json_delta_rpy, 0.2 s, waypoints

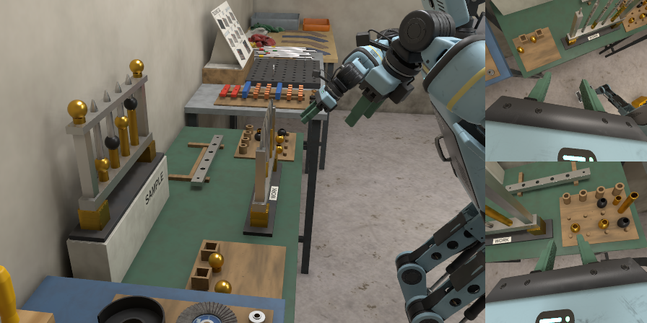R 491 -293 152, 68 6 -73, 9 -100 1, 41. L 380 339 396, 41 -29 -86, -57 -82 1, 56. Base. Camera 494 1244 718, 12 -89 -44, -99 -14 0

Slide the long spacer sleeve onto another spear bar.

{"right": {"position": {"x": 12.0, "y": -49.5, "z": -6.7}, "rotation": {"roll": 0.0, "pitch": 0.3, "yaw": 0.9}}, "left": {"position": {"x": 0.2, "y": 0.1, "z": -0.1}, "rotation": {"roll": 0.1, "pitch": 0.0, "yaw": 0.0}}, "base": {"forward": 0.2, "left": 0.0, "turn_left": 0.0}}
